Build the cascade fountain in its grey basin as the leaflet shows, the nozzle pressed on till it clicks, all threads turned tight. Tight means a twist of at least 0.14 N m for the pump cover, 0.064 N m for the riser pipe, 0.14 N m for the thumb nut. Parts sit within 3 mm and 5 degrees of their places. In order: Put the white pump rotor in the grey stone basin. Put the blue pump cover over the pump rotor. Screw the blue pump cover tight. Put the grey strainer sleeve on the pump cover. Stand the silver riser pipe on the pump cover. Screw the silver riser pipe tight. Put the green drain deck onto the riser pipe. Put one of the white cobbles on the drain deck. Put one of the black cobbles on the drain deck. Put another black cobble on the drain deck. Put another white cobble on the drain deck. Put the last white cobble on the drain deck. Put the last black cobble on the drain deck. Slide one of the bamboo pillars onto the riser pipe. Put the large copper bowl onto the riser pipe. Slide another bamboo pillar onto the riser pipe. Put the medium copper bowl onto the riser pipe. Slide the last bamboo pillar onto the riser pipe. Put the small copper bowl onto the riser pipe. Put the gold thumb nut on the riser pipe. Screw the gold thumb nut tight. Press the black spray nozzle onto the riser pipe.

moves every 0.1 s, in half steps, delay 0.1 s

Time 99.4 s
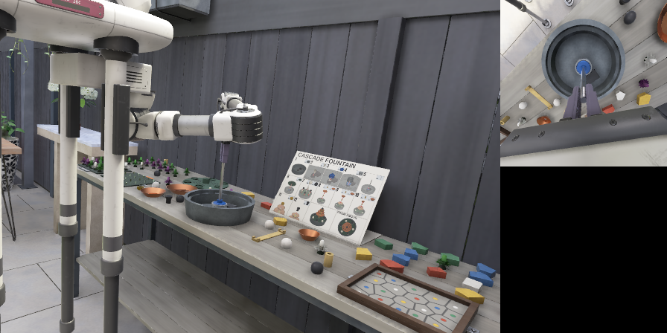C510 R480556589500600500462500593010e498514501

R500500500500610500500
R500500500500610500500
R500502500500610500500
R500502500500612500500
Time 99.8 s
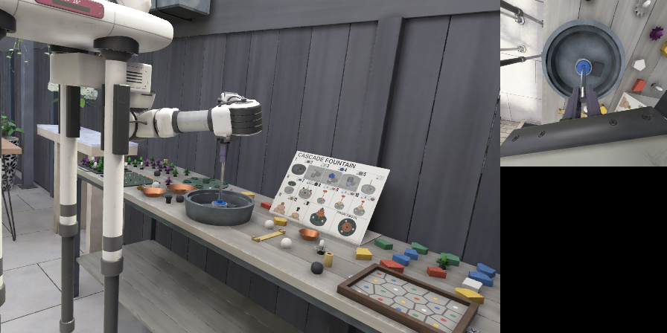C510 R480556589500600500531500595010e497508500

R500502500500612500500
R500502500500610500500
R500502500499610501500
R500502500499612501500
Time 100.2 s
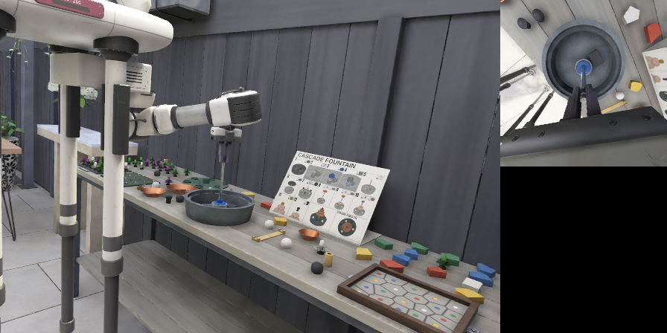C510 R480557589500600500594500535010e495501499

R500502500499612501500
R500502500500610500500
R500502500499610501500e494484503
R500502500499612501500e500500503
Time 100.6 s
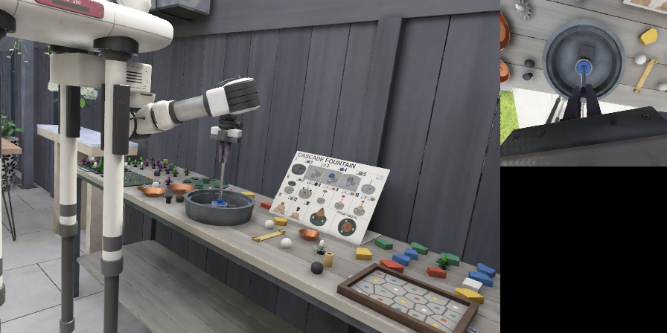C510 R480557589500600500594500466010e492494499

R499502501499612501500e501500501
R500502500499610501500e504508501
R500502500499610501500
R500502500500610503500e500502500
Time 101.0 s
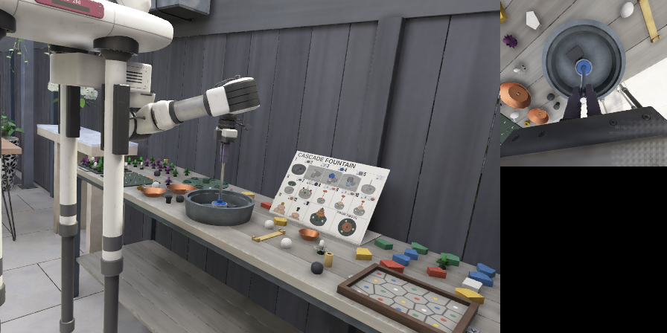C510 R480557589501600500541500409010e493493499

R499502501501612501500e501508499
R499502501501612501500e500504500
R500502500501612501500e503510500
R500502500500606500500
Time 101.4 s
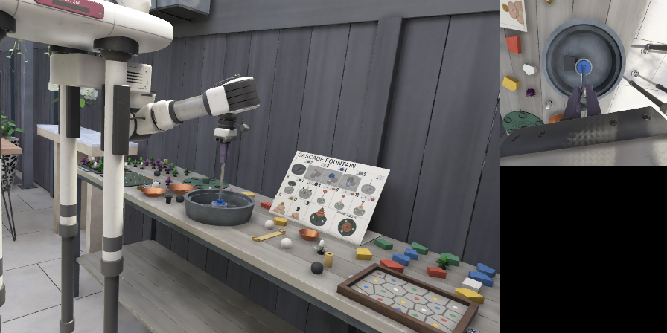C510 R480557589500600500454500411011e492493499

R501502501500582500500e496488501
R500500500500556500500
R500500500501534501500
R500500500500520500500
